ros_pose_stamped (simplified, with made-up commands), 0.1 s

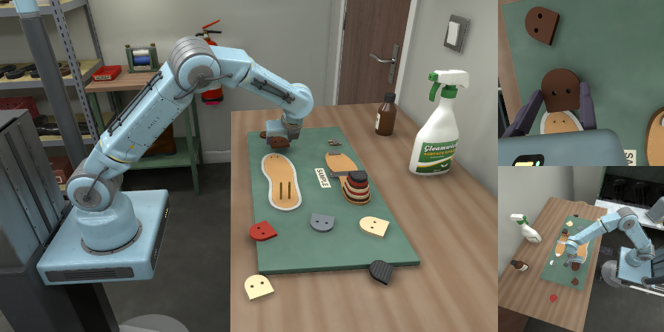R 591 255 55, -6 50 -86, 99 11 0, 59. Base. Camera 456 -762 584, 0 85 -52, 100 -3 -4
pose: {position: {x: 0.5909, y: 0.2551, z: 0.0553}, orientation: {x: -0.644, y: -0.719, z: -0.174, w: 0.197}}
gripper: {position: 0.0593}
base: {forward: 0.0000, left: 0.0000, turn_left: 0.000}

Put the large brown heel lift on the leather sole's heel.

pose: {position: {x: 0.5906, y: 0.2403, z: 0.0649}, orientation: {x: -0.685, y: -0.671, z: -0.203, w: 0.200}}
gripper: {position: 0.0500}
base: {forward: -0.0001, left: 0.0000, turn_left: 0.000}
